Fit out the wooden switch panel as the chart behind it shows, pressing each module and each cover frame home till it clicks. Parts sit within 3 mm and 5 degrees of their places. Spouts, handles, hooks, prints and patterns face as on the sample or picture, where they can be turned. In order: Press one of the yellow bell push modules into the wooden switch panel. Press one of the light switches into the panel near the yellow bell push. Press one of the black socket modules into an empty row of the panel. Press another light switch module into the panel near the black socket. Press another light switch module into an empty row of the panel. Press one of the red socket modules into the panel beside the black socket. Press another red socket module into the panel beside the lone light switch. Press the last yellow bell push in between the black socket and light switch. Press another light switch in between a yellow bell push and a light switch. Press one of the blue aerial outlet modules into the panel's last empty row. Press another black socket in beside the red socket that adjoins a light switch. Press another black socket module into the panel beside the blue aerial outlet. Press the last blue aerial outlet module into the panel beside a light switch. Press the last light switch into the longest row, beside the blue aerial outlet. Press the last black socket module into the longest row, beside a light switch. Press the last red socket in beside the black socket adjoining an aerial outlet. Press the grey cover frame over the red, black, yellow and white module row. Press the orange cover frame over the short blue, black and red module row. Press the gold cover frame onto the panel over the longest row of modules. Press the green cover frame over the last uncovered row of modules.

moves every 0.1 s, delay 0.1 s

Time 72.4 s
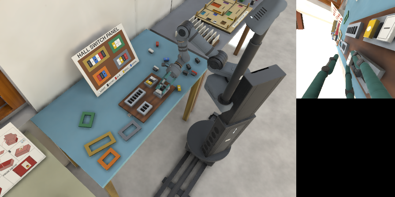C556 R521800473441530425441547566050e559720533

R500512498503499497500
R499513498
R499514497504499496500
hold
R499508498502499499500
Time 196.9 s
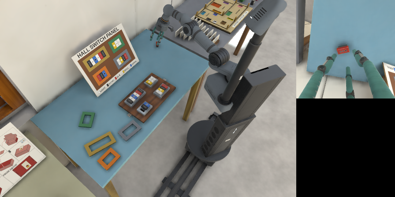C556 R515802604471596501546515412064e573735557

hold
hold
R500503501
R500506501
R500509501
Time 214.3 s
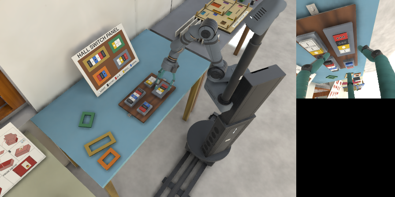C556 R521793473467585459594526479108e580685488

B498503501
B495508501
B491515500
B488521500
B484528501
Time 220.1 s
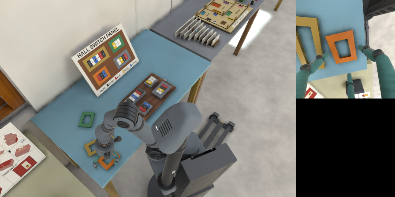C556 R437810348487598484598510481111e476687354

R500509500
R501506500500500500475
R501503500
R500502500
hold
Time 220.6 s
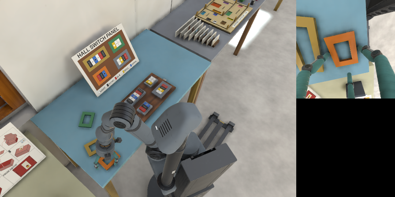C556 R437814348487598484598510481100e472690355

hold
hold
R500493500
R502483503
R509469514
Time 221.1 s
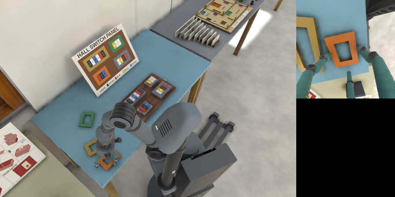C556 R437813348487598484598510481097e473689355

R517460527500499500500
R525465540
R530477549
R531490551
R531497551e514498523
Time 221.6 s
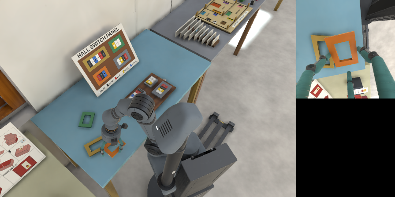C556 R447796364486598484598511482097e493680361

R532500551e511499524
R533500550501499499500e511500527
R533500552e511500529
R532500552e510501530
R533500551500500499500e510502532
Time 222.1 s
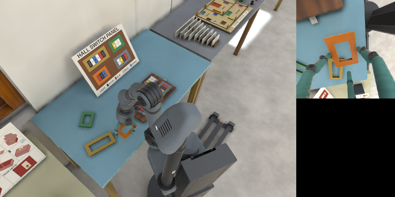C556 R464795392487598484598510483097e500680375

R533500550
R532501550
R531503550501499500500
R530507548
R527511542
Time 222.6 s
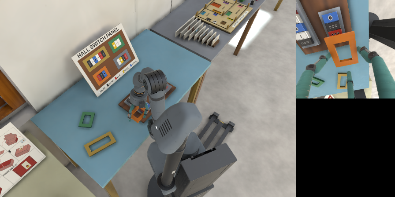C556 R481796420487598483598510484097e506681395

R518509530501500499500
R509504516
R503501505
R500501500
hold
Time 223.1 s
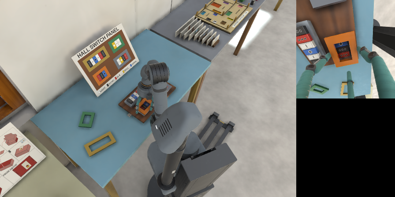C556 R490799434488598483598509484097e510684407

R500501500
R500501500
hold
hold
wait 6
R499501502
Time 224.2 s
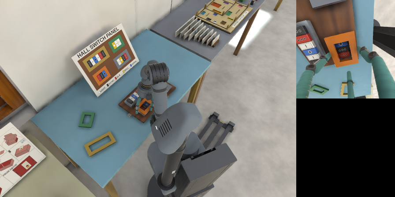C556 R490800434488598484598509484097e510684408

R498503503500500501500
R498504502
R499505501
R500505501
R500505500
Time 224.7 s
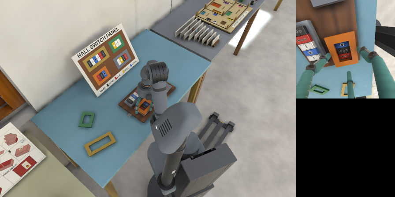C556 R489801435487598484598510484097e509685409

R500503500
R500501500
hold
hold
R500503500
R500507500
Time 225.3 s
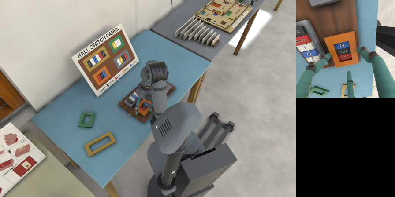C556 R489803435487598484598510484097e509686410

R500509500
R500508500499500501500
R499507499498500502500
R499509499
R499510499
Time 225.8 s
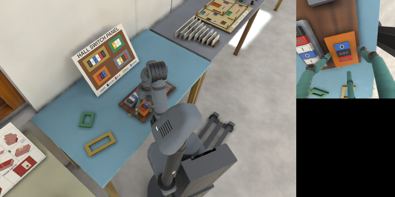C556 R489805435487598484598510484097e508687413

hold
R499507499
R499504500499500501506
R499501500500500500500
R500499500500500500510
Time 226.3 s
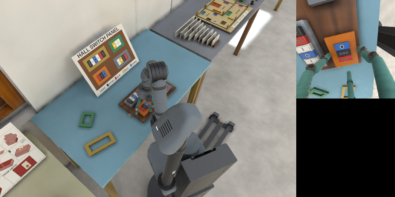C556 R489805435487598484598510484097e509687412

hold
R500500500
hold
hold
hold
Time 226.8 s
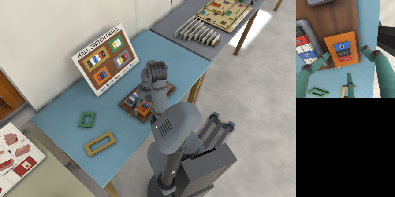C556 R489805435487598484598510484108e509687412

R496492496500501500503
R489483491
R477478480500503500500
R464479469500505500500
R457488462500505499500
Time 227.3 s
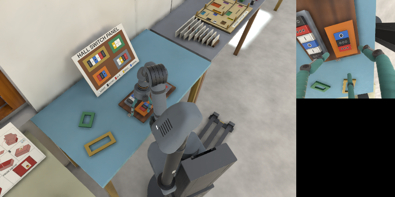C556 R482798429486598485598511481111e507684404

R454496460500506500500
R453500460499506500500
R454500461499506501500
R454501460500506501500
R455500460500506501500
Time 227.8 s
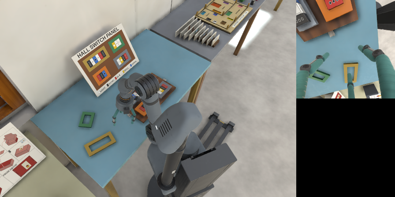C556 R457796407485598486595510470111e497682387

R454500460499506501500e476505474
R454501462499506501500e475506476
R453502461500506501500
R455503462500506501500
R459511465500505501500
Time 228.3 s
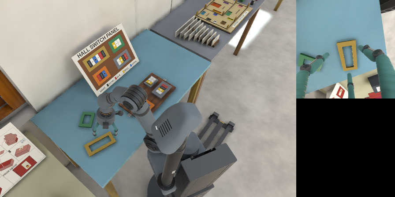C556 R432796385484598488591510459111e484685373

R465519470500504501500
R478523482500503501500
R491523493
R498517499
R500510501
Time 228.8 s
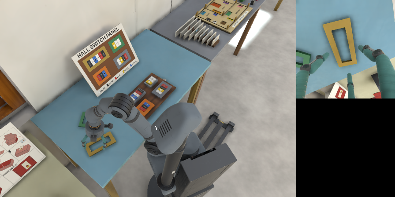C556 R419807373483598489588510454111e470692368

R501505500
R500503500
hold
hold
hold
hold
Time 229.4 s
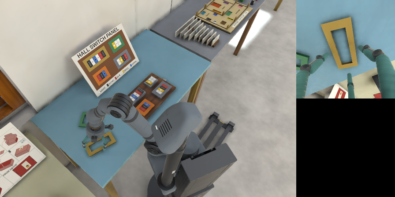C556 R419809373482598489588510454111e469693369

R500502501
R499505501
R499508501
R500510501
R501509500
R500506500500501500475
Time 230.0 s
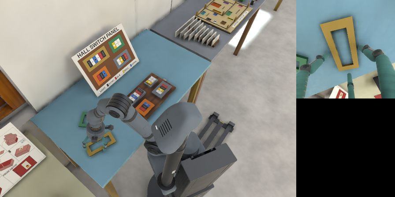C556 R419812374483598489588510454111e467694370

R500503500
R500502500
hold
hold
hold
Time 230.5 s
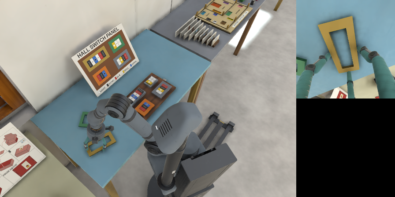C556 R419814374483598489588510453098e466695370

hold
hold
R500493501
R502483504500499500500
R509469514500498500500
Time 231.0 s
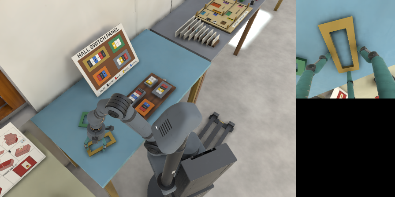C556 R419812374482598489588510453097e468693370

R517460526500497500500
R525466538499496500500
R529477547499495499500
R531490550499495499500
R532497550500495499500
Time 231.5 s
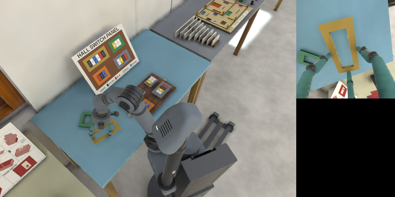C556 R429796390483598488591511459097e480686377

R532500549500494500500
R532500549501494500500
R532500550501495500500
R532500550500495499500
R531500549500495499500
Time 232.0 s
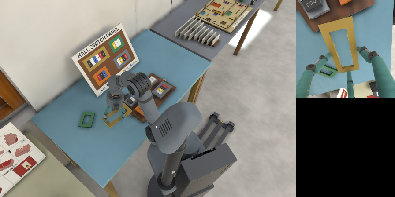C556 R447796417484598486594511469097e489687394

R532501549501495500500e513508531
R532501550501495500500e513510531
R531502549501495500500
R530508546501495500500
R527512541500496500500
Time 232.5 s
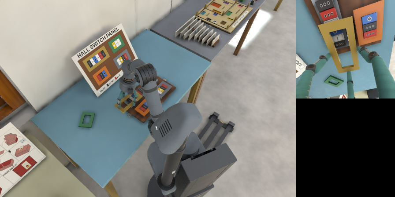C556 R465797447486598484597510480097e498693417

R518509528500498500500
R509504515501499500500
R503502505
hold
R500501500
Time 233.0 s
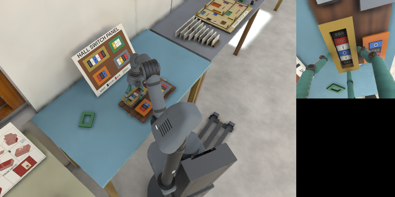C556 R472800458487598483598511483097e501696425

hold
R500501500
hold
hold
hold
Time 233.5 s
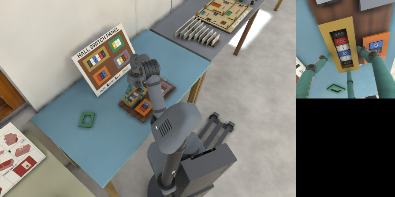C556 R472801458487598484598511483097e501696425

hold
R500501499
R500502499500499500500
R501504499
R501506500
hold
R500501500
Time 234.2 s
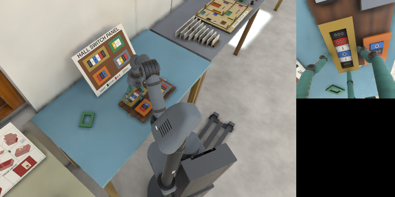C556 R473802458487598483598511484097e500697425

hold
hold
R500503500
R500507500
R500509500
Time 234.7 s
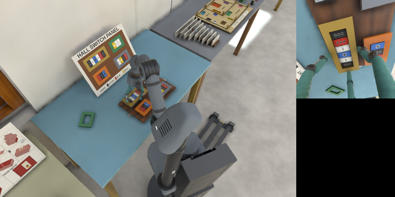C556 R473803458487598484598511484097e500697426

R500509499499500501500
R499509499
R499511499498500502500
R499513499
hold
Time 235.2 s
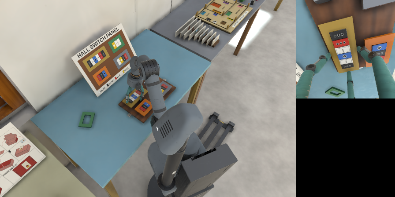C556 R473805458487598484598511484097e500698427

R499509499
R500504499498500500506
R500501500499500499500
R500499500499500499510
hold
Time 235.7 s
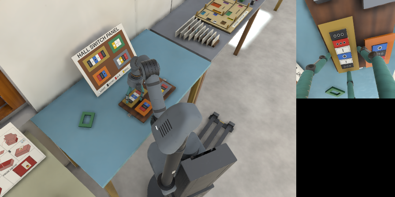C556 R473805458486598484598511484098e500698426

R500500500
hold
hold
R496492497500499500503
R489484493500498500500
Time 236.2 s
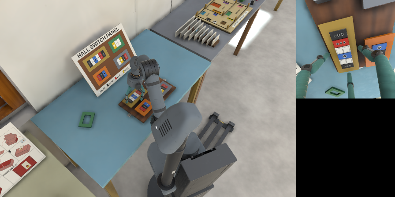C556 R473805458487598483598510484108e500698426

R474479485500495500500
R461480477500491500500
R453488473500489500500
R450496472500489500500
R450500471500489500500
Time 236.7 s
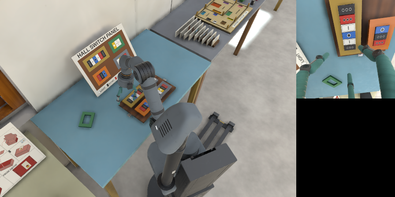C556 R457796448489598482599510496111e492695418

R450501471500489500500
R449501470500489501500
R450501471500489501500
R450500471500489501500
R450501472500489500500
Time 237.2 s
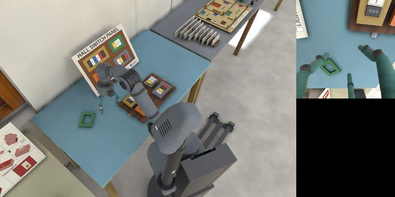C556 R427796431494598481598510520111e471704409

R449502472500489500500
R451505472500489501500
R457511475500491502500
R463517480500492501500
R476522489500495501500
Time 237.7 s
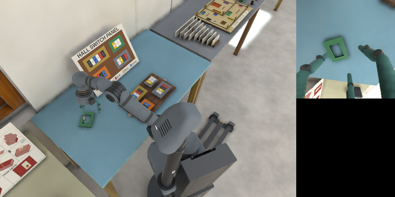C556 R404798416498598480592509537111e457719404

R488524496
R495517500
R498509501500500501500
R499505501
R499503501
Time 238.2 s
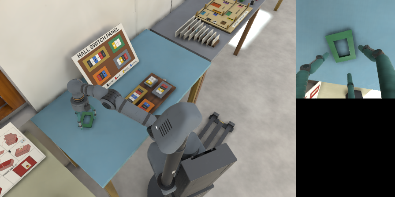C556 R397808413499598480590510542111e451731403

R499501501
R500500501
hold
hold
R500502501
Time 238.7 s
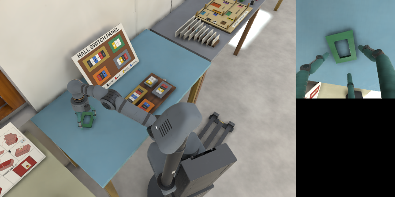C556 R397809413499598480590510542111e451732403

R499505501
R499508501
R499510500
R500508500
R500505500500500501475
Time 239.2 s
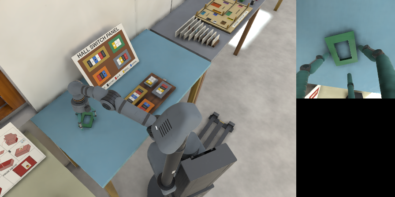C556 R397813413499598480590510542111e450734404

R500503500
hold
hold
hold
hold
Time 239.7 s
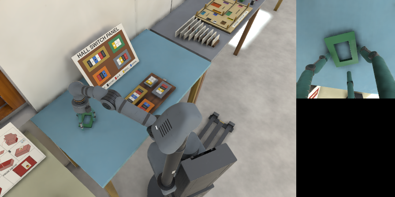C556 R397814413498598480590511542098e451733404

hold
hold
R501493501
R504482503
R515467512500502500500
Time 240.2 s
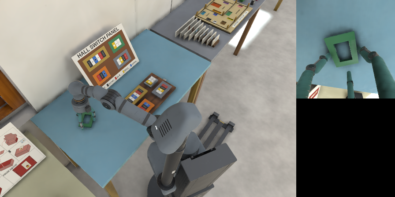C556 R397812414498598480590511542097e451732404

R529459521499505499500
R541465530499507499500e528459512
R547480534499507499500
R549492536500508499500
R549498536500508499500
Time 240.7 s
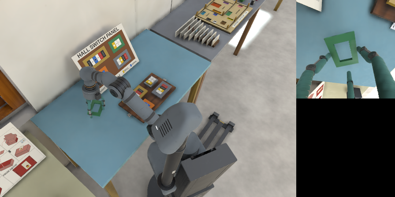C556 R418796430495598480595511530097e467710411

R549499537500508500500
R548499536500508500500
R549500536500508499500
R549500537500508499500
R548500537500508499500
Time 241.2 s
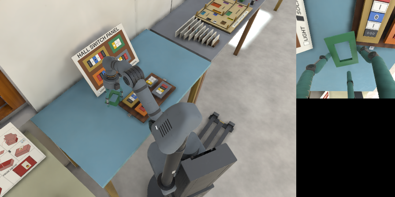C556 R442796448493598480598511517097e480703419

R548500537500508499500
R548500536500507500500
R548500536500507500500
R549500537501508499500e527505520
R548500537501508499500e526508520
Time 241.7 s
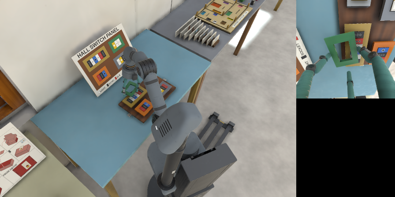C556 R469796469490598481599510502097e497703432

R547501536500508499500
R548502537500508500500
R546507535501508500500
R542511531501507500500
R529509522501505500500
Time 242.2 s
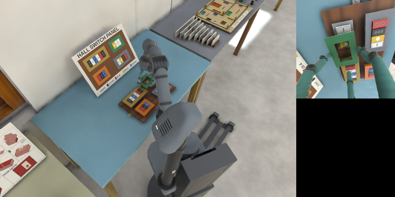C556 R494798488488598483599510487097e513709445

R515505512501503500500
R505502505
R500502501500500499500
hold
hold
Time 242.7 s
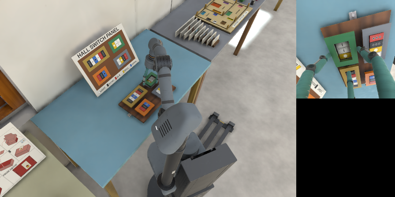C556 R500801493488598484598510483097e519713450

R500500500
hold
hold
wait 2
R500501499501500501500
R500503498
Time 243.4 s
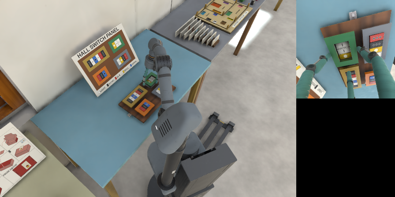C556 R501801493488598484598510483097e519713450

R500504498
R500505500
R500504501
hold
hold
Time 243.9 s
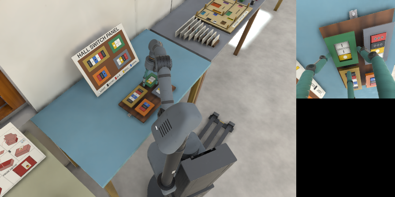C556 R500803493487598484598511484097e519713449

hold
R500504500
R500508500
R500510499500500501500
R500510499499500501500
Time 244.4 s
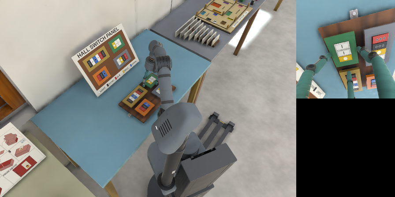C556 R500805493487598484598511483097e519713450

R499512499
R499514499498500502500
R499516498
hold
R499511499
